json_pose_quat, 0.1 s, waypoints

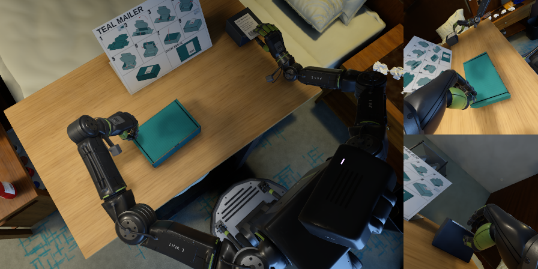R 628 -437 77, 90 -8 -43, 43 -4 90, 25, tips 15 27 124, 21 67 125, 4 68 125, -12 68 122, -28 70 110. L 576 231 164, -13 5 -99, -14 99 7, 0, tips 15 -41 124, 21 -51 126, 4 -50 125, -13 -51 121, -27 -53 109. Base. Camera 197 251 1125, 23 -20 -95, -65 -76 1
{"right": {"position": [0.628, -0.437, 0.077], "rotation": [0.395, 0.626, 0.568, 0.360], "gripper": 0.025, "thumb": [0.015, 0.027, 0.124], "index": [0.021, 0.067, 0.125], "middle": [0.004, 0.068, 0.125], "ring": [-0.012, 0.068, 0.122], "little": [-0.028, 0.070, 0.110]}, "left": {"position": [0.576, 0.231, 0.164], "rotation": [0.063, 0.073, -0.995, -0.031], "gripper": 0.000, "thumb": [0.015, -0.041, 0.124], "index": [0.021, -0.051, 0.126], "middle": [0.004, -0.050, 0.125], "ring": [-0.013, -0.051, 0.121], "little": [-0.027, -0.053, 0.109]}, "base": [0.000, 0.000, 0.000]}

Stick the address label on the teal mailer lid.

{"right": {"position": [0.628, -0.438, 0.078], "rotation": [0.394, 0.624, 0.570, 0.361], "middle": [0.004, 0.067, 0.125]}, "left": {"position": [0.576, 0.231, 0.163], "rotation": [0.061, 0.071, -0.995, -0.032], "thumb": [0.016, -0.045, 0.123], "index": [0.021, -0.047, 0.124], "ring": [-0.013, -0.052, 0.121]}, "base": [0.000, -0.001, 0.000]}
